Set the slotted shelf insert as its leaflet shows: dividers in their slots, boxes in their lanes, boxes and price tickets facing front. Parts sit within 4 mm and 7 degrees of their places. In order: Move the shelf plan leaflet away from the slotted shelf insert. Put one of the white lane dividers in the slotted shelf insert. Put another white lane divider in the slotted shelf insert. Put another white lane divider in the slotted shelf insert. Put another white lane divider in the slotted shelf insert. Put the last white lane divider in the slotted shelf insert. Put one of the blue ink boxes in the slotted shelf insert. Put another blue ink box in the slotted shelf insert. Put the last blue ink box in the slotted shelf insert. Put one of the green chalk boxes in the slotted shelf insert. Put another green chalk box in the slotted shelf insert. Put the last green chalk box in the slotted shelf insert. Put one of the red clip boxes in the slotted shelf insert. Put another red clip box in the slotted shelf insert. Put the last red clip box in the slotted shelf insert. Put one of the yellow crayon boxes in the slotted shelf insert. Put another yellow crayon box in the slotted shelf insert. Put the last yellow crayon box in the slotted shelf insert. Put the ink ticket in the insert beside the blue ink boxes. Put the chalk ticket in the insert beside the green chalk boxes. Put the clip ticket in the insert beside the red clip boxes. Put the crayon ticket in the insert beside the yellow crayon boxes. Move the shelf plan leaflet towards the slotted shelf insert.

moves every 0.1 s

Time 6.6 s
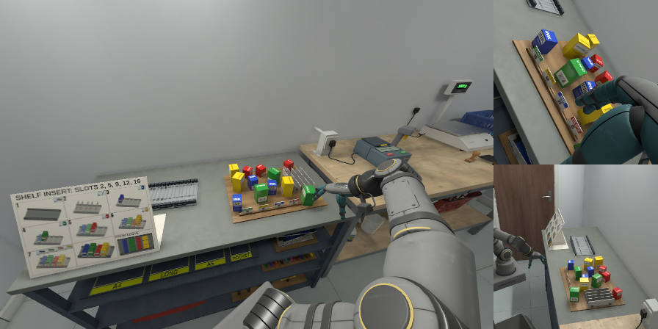C534 R569608343500600500441500581081t513490603i518589604m503590605e545561258 E464534

R499500501
E510503
E535511
E569522
E598531
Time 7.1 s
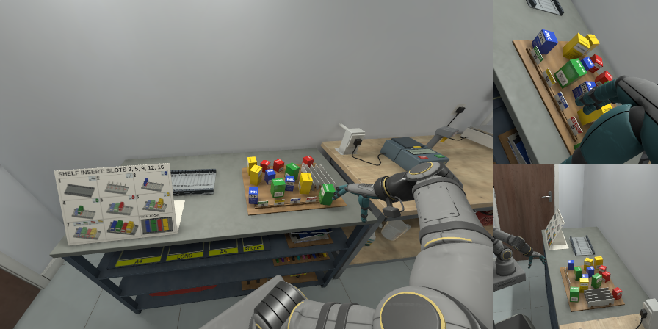C537 R588607331500600500455500589081t513490603i518589604m503590605e550560251 E473537

E612536
E606534
E580526
hold
hold
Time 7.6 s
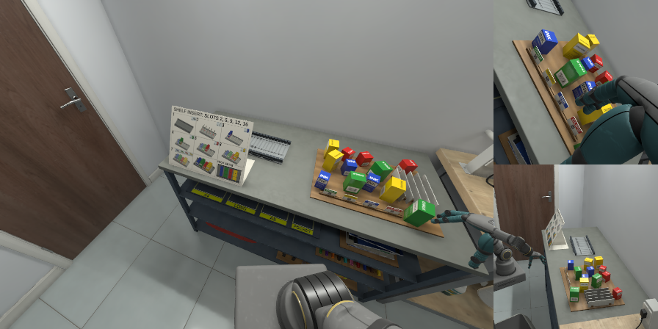C545 R625604285500600500498500600081t513490603i518589604m503590605e556557229 E499546

hold
hold
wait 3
R500498501
R500492501e500492500
R500484501e500484500
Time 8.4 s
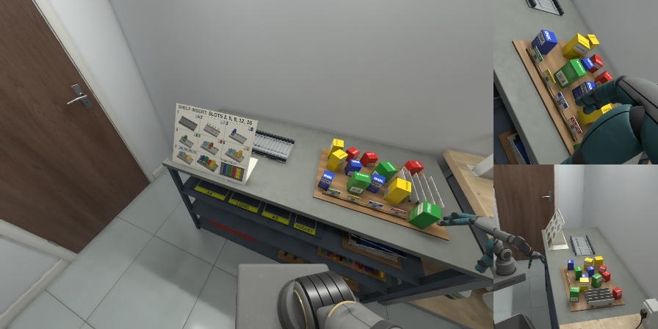C546 R626603284500600500500500600081t513490603i518589604m503590605e556557229 E500546

R500479501e500478500
R500482501e500480500
R500489501
hold
hold
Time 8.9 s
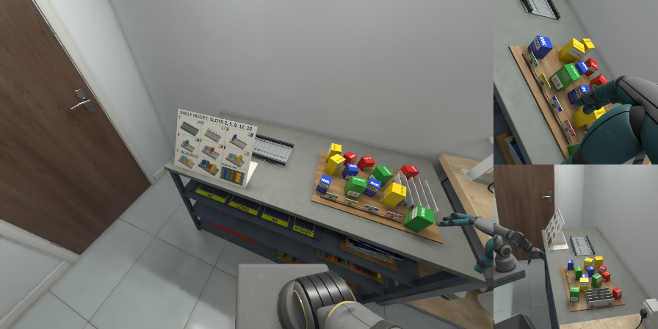C546 R626603284500600500500500600081t513490603i518589604m503590605e556557229 E500546

hold
hold
Ri501500500m501500500
Ri502500500
Rm502500500
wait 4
R486498509498500500500t500502501i500495501m500498500
R471497518497500500500t500507501i500490501m500492500
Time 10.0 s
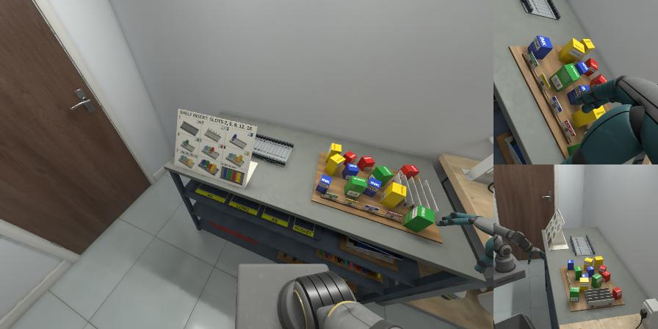C546 R626603284500600500500500600081t513490603i520589604m505590605e555556229 E500546

R454495528495500500500t500512501i500486501m500488500
R444494534495500500500t500512501i500488500m500488500
R437493537494500501500i500489500m500488500
R434493538494500501500t500506499i500489500m500488500
R434493538494500501500t500503498i500489500m500488500
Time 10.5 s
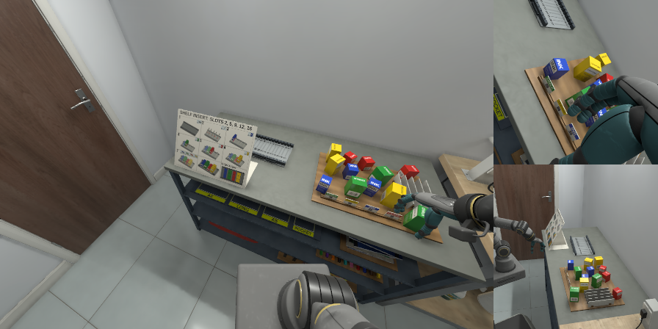C546 R600600298500600491500509600053t513504605i520568606m505571605e542556227 E500546

R434493539494500501500t500507499i500490500m500488500
R434493539494499501500t500510500i500494500m500495500
R434493539494499501500t500511500m500495500
R433492538494499501500t500502500i500497500
R433492539494500501500t501511498i500493498m500491498
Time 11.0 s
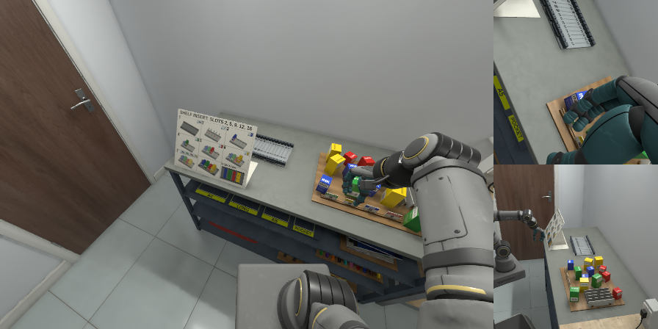C546 R571597315501598481500519598032t513515605i520559606m505560605e538555229 E500546

R433492539494500501500t500503500i501500500m500499500
R434493539494500501500i500501500m499500500
R433493538494500501500t499500501i500504501m500503501
R433492538495500501500
R433492539495500501500i500501500
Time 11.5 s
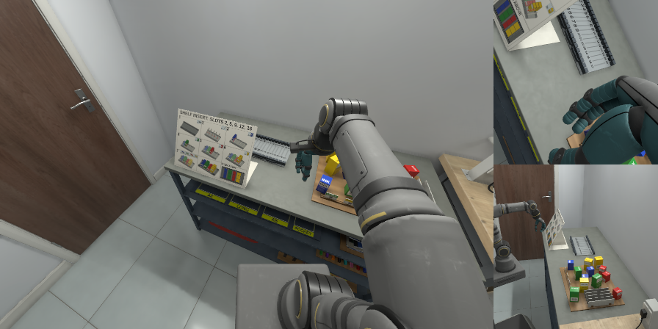C546 R541594331501596471500529596027t513519605i520558606m505558605e539550242 E500546

R433492539495499501500
R433493539494499501500
R433492538494500501500
R433492538494500501500
R434492538495500501500
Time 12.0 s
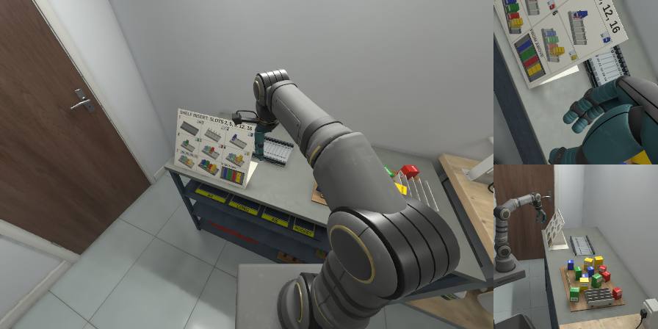C546 R510590348501592462500538592026t512519605i520558605m505559605e540549269 E500546

R437493536495500501500
R444494532495500501500
R463497521
R483499510
hold
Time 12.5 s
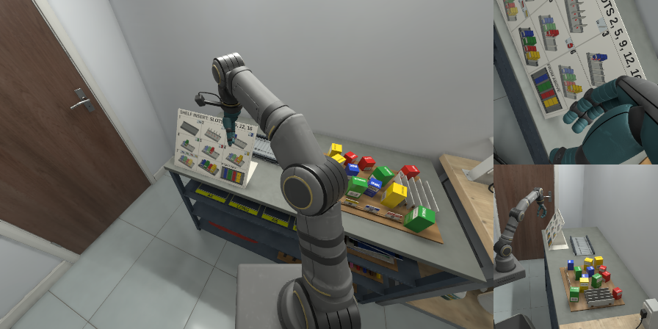C546 R489589359501590456499544590026t512519605i520558605m505559605e532560293 E500546

hold
hold
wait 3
R502499501
hold
hold
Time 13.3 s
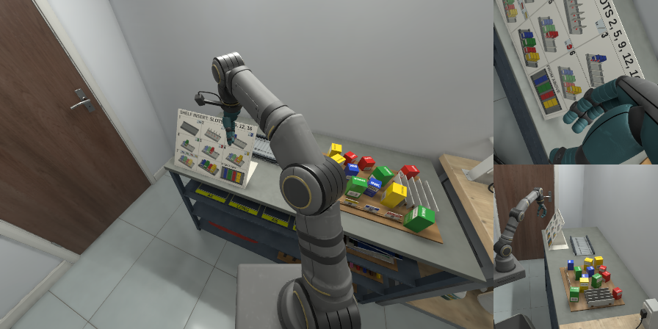C546 R489588359501590456499544590026t512519605i520558605m505559605e531560293 E500546

hold
hold
B501502498
B504509494
B509518487
B515528480
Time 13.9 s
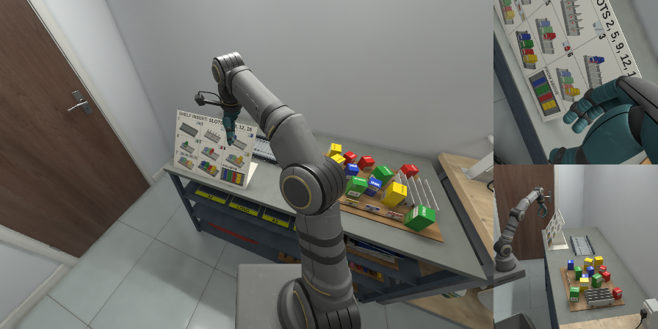C546 R489588359500590456499544590026t512519605i520558605m505559605e531560294 E500546

B520536474
B523543468
B527550463
B530555460
B532558457
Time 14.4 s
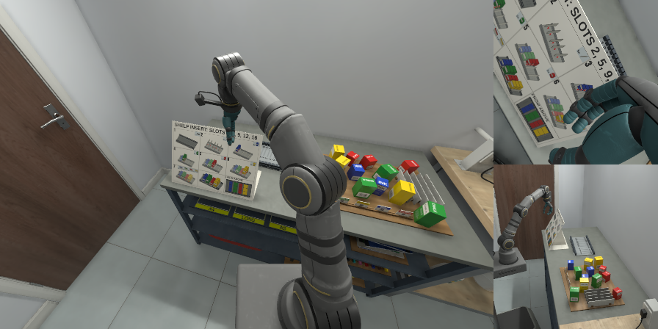C546 R489588359500590456499544590026t512519605i520558605m505559605e531560294 E500546

B533560456
B534561455
B533559456
B531556458
B528552462
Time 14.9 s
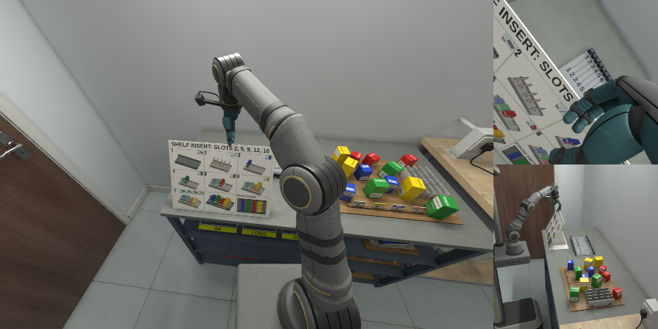C546 R490588359501590456499544590026t512519605i520558605m505559605e532560293 E500546

B525546466
B521539471
B516531477
B511522484
B506512491
